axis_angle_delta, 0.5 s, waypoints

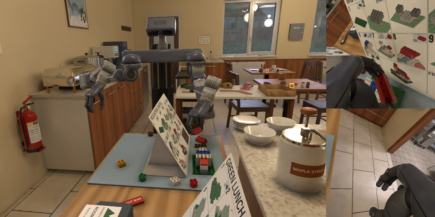R 358 -396 219, 0 0 -100, 72 -69 0, 42, tips 14 18 124, 23 75 125, 6 75 125, -10 40 66, -21 39 60. L 552 96 147, 0 0 -100, -65 76 0, 57, tips 16 -10 125, 24 -82 125, 7 -82 125, -10 -42 56, -22 -42 51. Base. Camera 1507 -141 548, -95 8 -29, 10 99 -3

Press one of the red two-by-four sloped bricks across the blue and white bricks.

right position: -0.1 0.0 0.0; rotation: -0.47 -0.87 -0.14 0.1; gripper: 4.3; thumb: 0.0 0.0 0.0; index: 0.0 0.0 0.0; ring: 0.0 0.0 0.0; little: 0.0 0.0 0.0
left position: 2.1 0.5 -0.1; rotation: 0.02 0.00 1.00 6.1; gripper: 4.3; thumb: 0.2 -3.5 -0.7; index: -0.1 1.7 -0.2; middle: -0.1 1.8 -0.4; ring: 0.0 0.0 0.0; little: 0.1 0.1 0.1
base: 0.0 0.0 0.0
